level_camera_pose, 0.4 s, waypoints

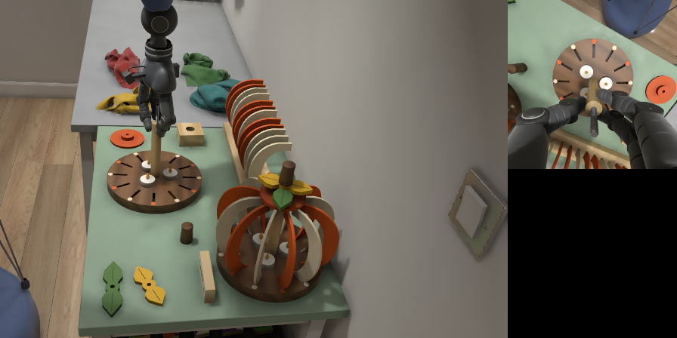R -147 652 1082, 1 100 0, -56 0 83, 10, tips 0 -19 176, 15 15 178, -15 13 177. Base. Camera 830, 8 57 82, 99 -13 0
R463663520501600500444500583010t500500500i500500500m500500500 B500500500

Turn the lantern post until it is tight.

R463664521501600501494499600000t500526487i500480491m500483492
